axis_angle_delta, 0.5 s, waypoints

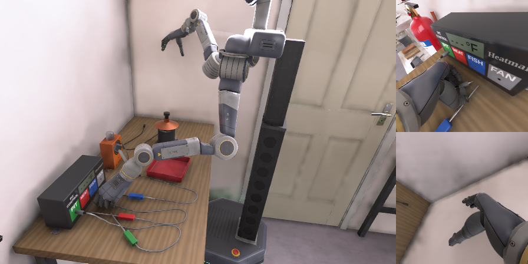R 498 -139 463, 20 -30 -93, 98 12 17, 96, tips 15 -12 123, 21 106 124, 4 106 125, -13 107 122, -28 104 102. L 431 582 0, 35 -10 -93, -26 -97 0, 9, tips 17 -30 107, 18 -64 108, 6 -44 74, -10 -40 66, -22 -39 59. Base. Camera -54 1082 629, 26 -86 -45, -94 -32 7

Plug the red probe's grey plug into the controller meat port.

right position: 0.0 0.0 0.0
left position: 0.1 -0.1 -0.6; rotation: 0.72 -0.52 0.45 0.1; gripper: 0.0; thumb: 0.1 -1.0 -0.4; index: 0.1 0.9 -0.4; middle: 0.0 0.0 -0.5; ring: 0.0 0.0 -0.5; little: 0.1 0.0 -0.3
base: 0.0 0.0 0.0
